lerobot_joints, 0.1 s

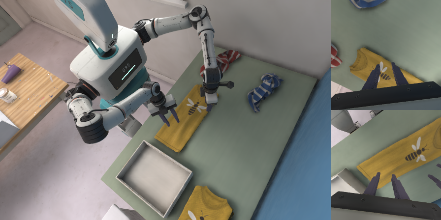R joints 116 16 -114 119 -89 68 -40, 389 -37 99, 25 -1 -97, 62 77 15, 42. L joints 106 27 -113 85 110 -80 -89, 493 142 90, -9 1 -100, 62 -78 -6, 42. Torso joints 300. Base. Camera 770 -321 1004, -43 30 -85, 80 57 -20
{"right_j1.pos": 116.1, "right_j2.pos": 15.9, "right_j3.pos": -113.6, "right_j4.pos": 119.0, "right_j5.pos": -89.4, "right_j6.pos": 67.6, "right_j7.pos": -39.7, "right_grip.pos": 33, "left_j1.pos": 105.6, "left_j2.pos": 26.6, "left_j3.pos": -112.8, "left_j4.pos": 84.9, "left_j5.pos": 109.7, "left_j6.pos": -79.6, "left_j7.pos": -89.1, "left_grip.pos": 33, "t1.pos": 300.5, "forward.pos": 0.0, "left.pos": 0.0, "turn_left.pos": 0.0}

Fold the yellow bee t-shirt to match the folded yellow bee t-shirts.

{"right_j1.pos": 115.7, "right_j2.pos": 9.5, "right_j3.pos": -113.6, "right_j4.pos": 118.1, "right_j5.pos": -92.6, "right_j6.pos": 68.1, "right_j7.pos": -40.3, "right_grip.pos": 33, "left_j1.pos": 105.3, "left_j2.pos": 25.1, "left_j3.pos": -112.7, "left_j4.pos": 87.7, "left_j5.pos": 108.3, "left_j6.pos": -77.5, "left_j7.pos": -92.2, "left_grip.pos": 33, "t1.pos": 301.5, "forward.pos": -0.2, "left.pos": -0.1, "turn_left.pos": 0.0}
